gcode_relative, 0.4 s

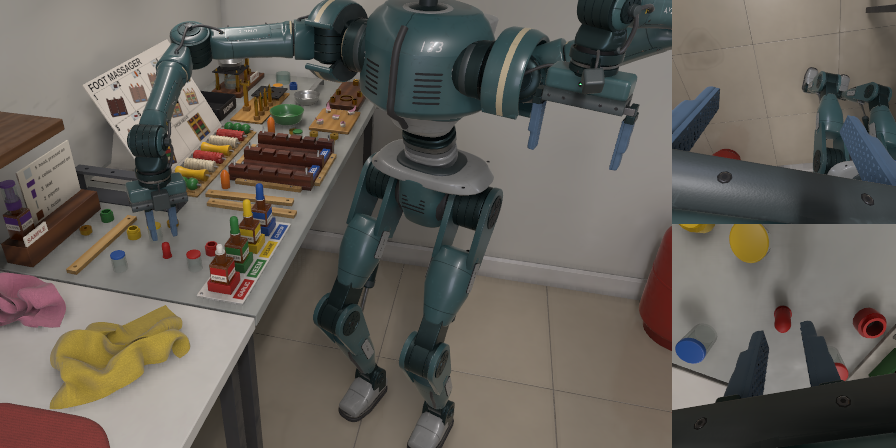R 514 -329 63, 0 -1 -100, -87 49 0, 30. L 305 396 373, 0 0 -100, 0 -100 0, 110. Base. Camera 1174 567 753, -70 -48 -53, -57 82 1

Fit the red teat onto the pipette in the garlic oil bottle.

T1 G91 G1 X0.6 Y-0.2 Z-3.4
